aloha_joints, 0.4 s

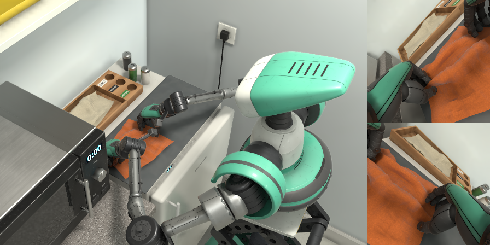R joints 50 33 -56 111 21 -87 60, 517 -78 871, 3 0 -100, 100 -3 3, 50, tips 16 14 126, 23 78 127, 3 80 128, -15 75 124, -31 73 113. L joints 65 47 -70 108 42 -62 45, 540 107 869, 4 -2 -100, -95 31 -5, 0, tips 23 -42 123, 21 -57 127, 4 -57 126, -12 -55 121, -27 -57 110. Torso joints 247. Base. Camera -110 995 2211, 29 -63 -72, -89 -46 5
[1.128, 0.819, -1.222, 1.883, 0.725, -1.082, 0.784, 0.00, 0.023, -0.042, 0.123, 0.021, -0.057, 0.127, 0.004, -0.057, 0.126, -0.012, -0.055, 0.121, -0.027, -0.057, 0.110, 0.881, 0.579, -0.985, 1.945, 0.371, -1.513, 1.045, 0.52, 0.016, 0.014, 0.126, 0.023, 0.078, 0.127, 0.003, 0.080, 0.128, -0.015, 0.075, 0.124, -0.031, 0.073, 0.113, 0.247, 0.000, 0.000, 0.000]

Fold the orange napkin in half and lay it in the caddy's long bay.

[1.129, 0.818, -1.223, 1.880, 0.729, -1.084, 0.782, 0.00, 0.023, -0.043, 0.123, 0.021, -0.054, 0.126, 0.004, -0.055, 0.125, -0.013, -0.055, 0.121, -0.028, -0.058, 0.110, 0.875, 0.583, -0.991, 1.942, 0.354, -1.499, 1.050, 0.07, 0.021, 0.044, 0.123, 0.022, 0.064, 0.127, 0.003, 0.065, 0.128, -0.013, 0.058, 0.123, -0.031, 0.066, 0.113, 0.247, 0.000, 0.000, 0.000]
